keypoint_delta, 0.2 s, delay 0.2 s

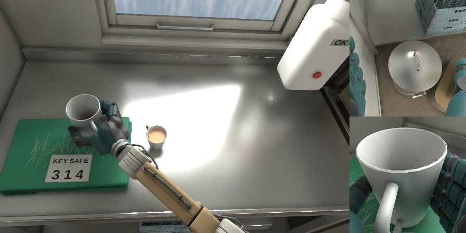R -235 731 487, -65 26 71, 73 0 68, 97, tips 0 -69 180, 43 54 183, 14 54 183, -14 54 183, -43 54 183. L -383 855 -258, 18 64 75, 98 -9 -16, 156, tips 0 97 180, 43 -93 183, 14 -93 183, -14 -93 183, -43 -93 183. Camera 851, 7 81 58, 100 -8 0

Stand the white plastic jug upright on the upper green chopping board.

R500505501512500509490500489t500521500i500491499m500491499r500491499l500491499 L500500500500500500500500500
